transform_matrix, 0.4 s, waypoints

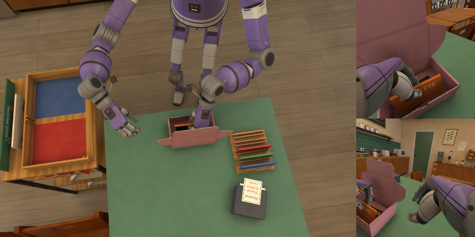R 604 -126 1014, -5 54 -84, 84 48 26, 30, tips 15 24 125, 21 69 125, 4 69 125, -12 70 122. L 524 81 910, -1 -36 -93, -97 -23 10, 4, tips 15 -35 125, 21 -56 125, 4 -54 125, -13 -52 122. Base. Camera 888 125 2005, -33 -9 -94, -20 98 -2
right matrix: -0.541 0.839 -0.052 0.604 0.691 0.479 0.542 -0.126 0.480 0.257 -0.839 1.014; gripper: 0.030; thumb: 0.015 0.024 0.125; index: 0.021 0.069 0.125; middle: 0.004 0.069 0.125; ring: -0.012 0.070 0.122
left matrix: 0.255 -0.967 -0.013 0.524 -0.905 -0.234 -0.355 0.081 0.341 0.102 -0.935 0.910; gripper: 0.004; thumb: 0.015 -0.035 0.125; index: 0.021 -0.056 0.125; middle: 0.004 -0.054 0.125; ring: -0.013 -0.052 0.122
base: 0.000 0.000 0.000

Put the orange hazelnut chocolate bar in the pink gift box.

right matrix: -0.541 0.839 -0.052 0.604 0.690 0.479 0.542 -0.126 0.480 0.257 -0.839 1.014; thumb: 0.015 0.024 0.124; index: 0.021 0.069 0.126; middle: 0.004 0.068 0.125
left matrix: 0.266 -0.964 0.021 0.535 -0.900 -0.256 -0.352 0.085 0.345 0.074 -0.936 0.903; gripper: 0.011; thumb: 0.015 -0.032 0.125; index: 0.021 -0.060 0.126; middle: 0.004 -0.057 0.125; ring: -0.013 -0.055 0.122
